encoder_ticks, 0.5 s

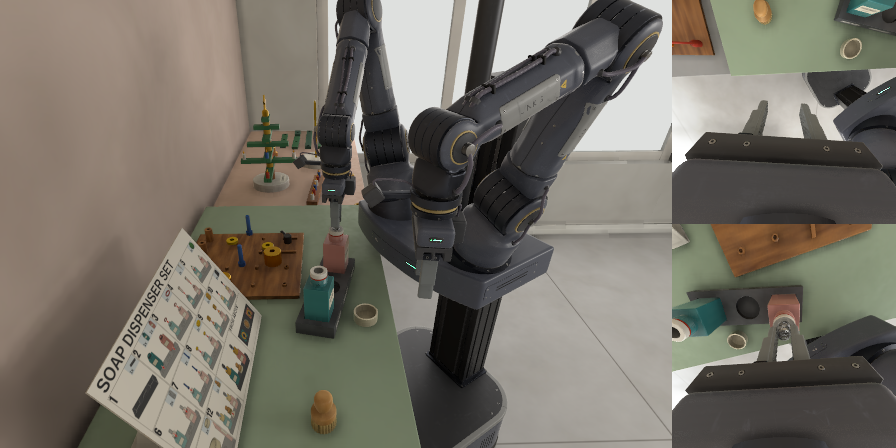R joints -45 18 -16 129 -18 45 85, 295 -95 173, 0 0 -100, -67 -74 0, 18. L joints -3 5 -5 105 -21 71 -35, 382 293 281, 0 0 -100, -63 -78 0, 46. Torso joints 519. Base. Camera 768 644 672, -47 -73 -50, -84 54 0
1540,2247,1862,3521,1843,2562,3013,18,2019,2100,1990,3241,1812,2854,1655,46,519,0,0,2048

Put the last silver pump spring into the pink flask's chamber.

1543,2267,1857,3533,1835,2526,3018,28,2019,2100,1990,3241,1812,2854,1655,46,519,0,0,2048
